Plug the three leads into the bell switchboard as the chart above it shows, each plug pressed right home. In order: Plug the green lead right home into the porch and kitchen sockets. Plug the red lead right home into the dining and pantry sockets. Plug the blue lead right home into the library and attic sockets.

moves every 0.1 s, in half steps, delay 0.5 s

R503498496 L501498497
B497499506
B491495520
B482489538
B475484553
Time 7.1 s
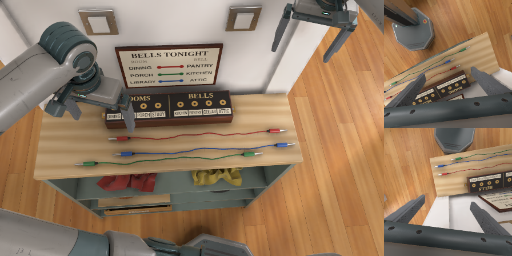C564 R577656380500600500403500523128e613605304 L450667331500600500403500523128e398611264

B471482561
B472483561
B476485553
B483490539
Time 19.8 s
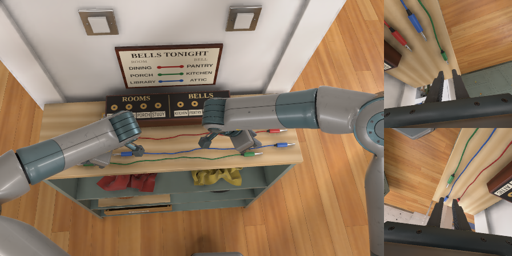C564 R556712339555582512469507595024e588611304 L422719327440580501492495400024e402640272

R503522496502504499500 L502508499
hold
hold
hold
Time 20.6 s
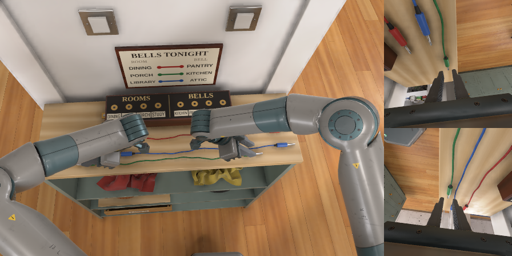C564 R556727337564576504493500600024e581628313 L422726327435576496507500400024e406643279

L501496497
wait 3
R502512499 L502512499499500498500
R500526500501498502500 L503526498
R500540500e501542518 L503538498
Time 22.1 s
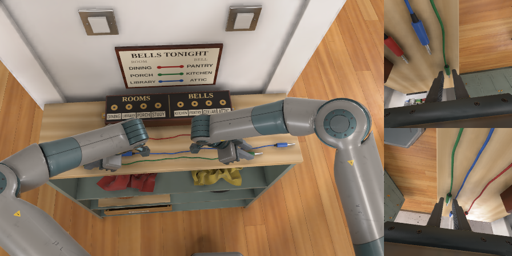C564 R556735337564577505492500600024e582635316 L422735327436577496507500400024e406647280

R503504496498500501476 L502498499498500501476
hold
hold
R503502496
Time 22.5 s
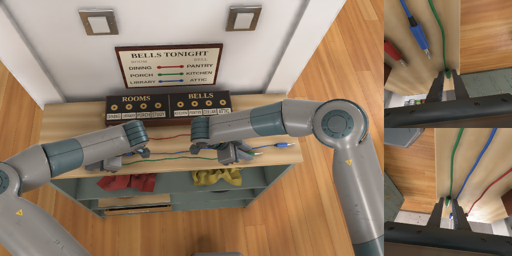C564 R556736338564577506492499600024e582637317 L422737327436577496507500400024e406648281

hold
hold
hold
hold
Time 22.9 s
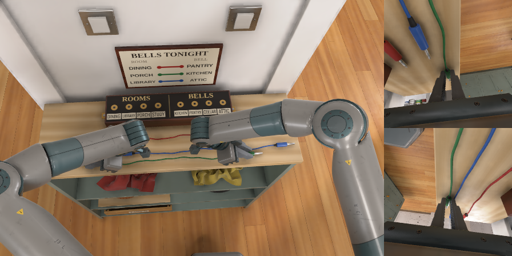C564 R556736338564576506492499600014e582637317 L422737327436577495507499400014e406648282

R491488496 L512482500502500499500
R478470498500502504500 L520464503503498496500
R464454502505506513500 L533448509508494489500
R456444507511512524500 L538442515513488479500
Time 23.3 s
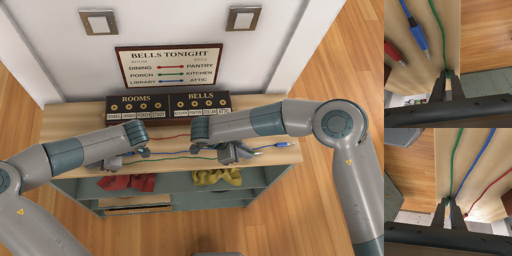C564 R556736338564577505492499600014e582637317 L422737327436577495507499400014e406648282

R446440514514516533500 L545440523518484471500
R437438522514518538500 L550438532521482468500e492474477
R429442528515518540500 L555442540522480465500
R427444534517520539500 L556444547523480464500
R426450539517518539500 L556448551523480464500
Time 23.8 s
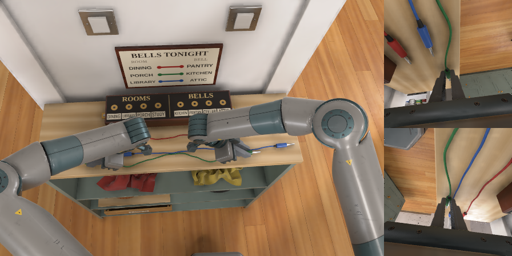C564 R553733338562578505494499600014e582635316 L425732328438578496508501400014e406646281

R425452542517518539500 L555452554523480464500
R427458546515518540500 L556456556522480465500
R428460547515520540500e508494498 L556462558522480465500
R429466549515520540500 L554466559524480466500
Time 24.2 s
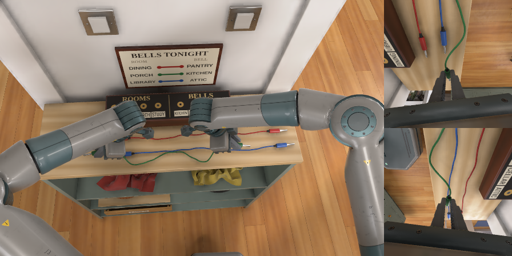C564 R542722342545589507505490599014e587628314 L433722333454589500519509402014e404642277

R432468550517520539500 L550470561524482466500
R436472550518518540500 L547474559523482464500
R440476548518518540500 L544476558523482464500e494512497
R444482547517518539500 L542480554523480464500
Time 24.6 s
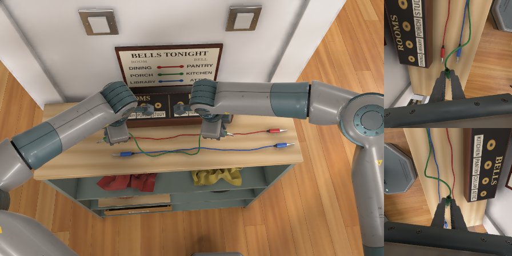C564 R529714349525596512520483597014e589625313 L443714343474596507534516407014e404641275

R448486545517520539500 L539484554524480466500
R453490543517520539500 L535490549523480464500
R458494540516520541500 L529494548523480464500
R463498537516518541500 L526496543523480464500
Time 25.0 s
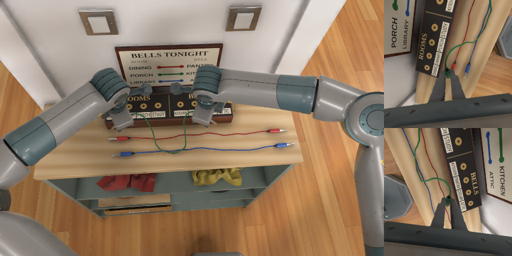C564 R516708358504598520535480591014e591625313 L452709353493598518548520415014e403642275

R468500534515518540500 L524498539523480464500
R474502531517518539500 L522502536523480464500
R479504528517520539500 L518506531523480464500
R483508523517520539500 L515508526524482466500
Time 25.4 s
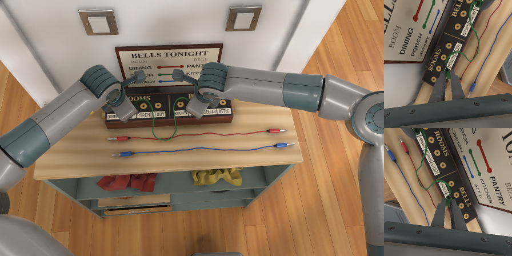C564 R507706367485594530551481584014e594625314 L458706363511594532562518424014e401645273

R487510519517518539500 L512508521523482467500
R492510514515516535500 L511508515520484470500
R493508508512514530500e520536516 L508510509517486472500e485526477
R496512505507510521500e514538517 L506512506513490481500e491520484
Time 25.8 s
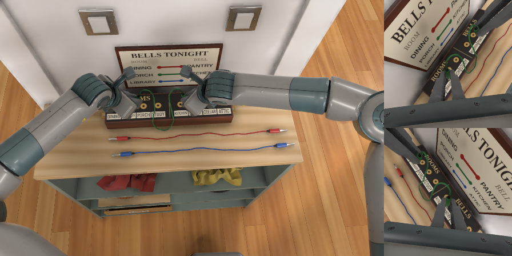C564 R501706374468585542564487576014e599627315 L462706371526585546575513435014e397651269

R497512504505506513500e508534514 L504512503508494489500
R501510502 L503508501504496495500
R503504501502502503500
hold
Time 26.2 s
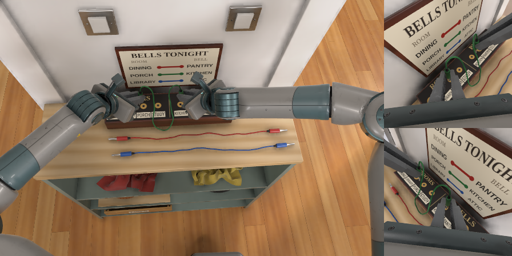C564 R498708378456571554574495567014e604629316 L464708375536572560583505445014e393659264

hold
hold
R502502495 L503502498
R502506495 L503506498
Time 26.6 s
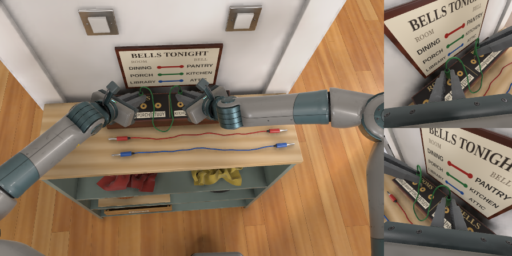C564 R497711379451564559577500564014e606634318 L465711376539565565586500449014e391661262

R502514495 L503514498
R503518496 L503520496
R503522496 L503524496
R503522496 L503522496
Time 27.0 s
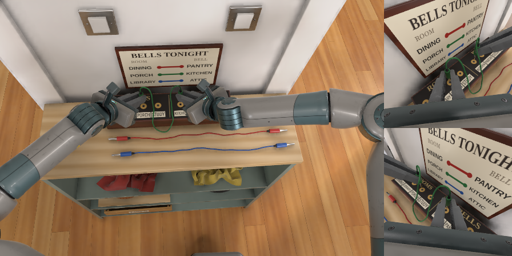C564 R497711379451564560578500563014e606635319 L465711376539565566586500449014e391662262

L503514496
hold
R501500497
hold
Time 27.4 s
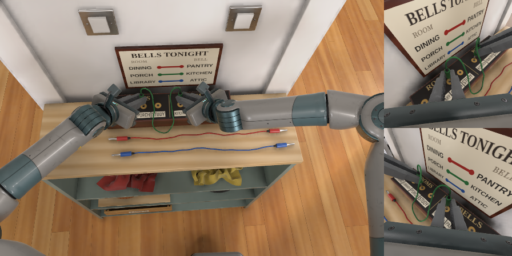C564 R497714378451564560578500563014e606638320 L465714376539565566586500449014e391663262

hold
R501508497e494504501 L502508499
R501518497 L502518499
R501530497 L502528499
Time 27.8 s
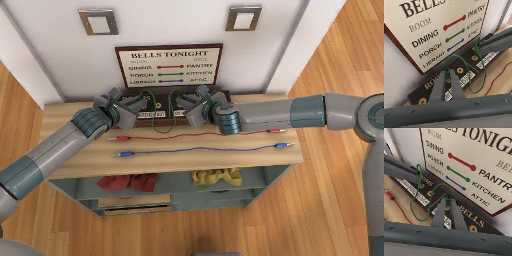C564 R497716378451564560578500563014e606640320 L465717376539564566586500449014e391664262

R503536496 L501536497
R503540496 L502540499
R503542496 L503542498
R501542497 L502544499
R501538497 L502538499
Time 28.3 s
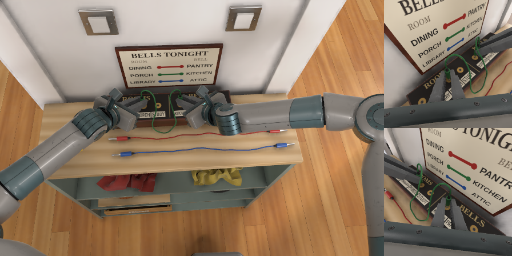C564 R497718378451564560578500563014e606640320 L465718376539564566586500449014e391664262

R501536497 L502536499
R501538497
Re486500499
Le508496514
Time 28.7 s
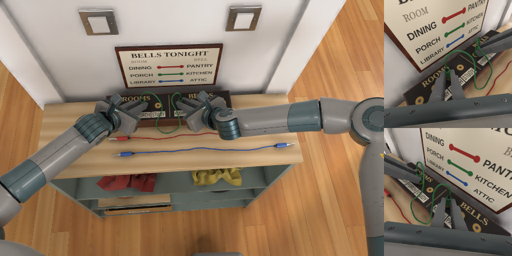C564 R497722378451562561578500563014e606646322 L465722376539563567586500450014e391666262

hold
hold
hold
R501516497 L502520499
